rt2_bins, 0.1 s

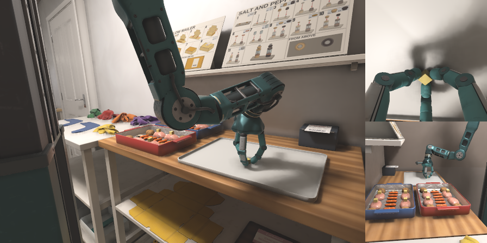R 431 33 20, 0 0 -100, -6 -100 0, 18, tips 0 -18 152, 14 8 152, -15 8 153. Base. Camera -15 -389 270, 45 87 -19, 88 -46 -5

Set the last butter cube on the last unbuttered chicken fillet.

0 128 128 131 128 128 128 250 128 128 128 128 128 128 128 128 128 128 128 128
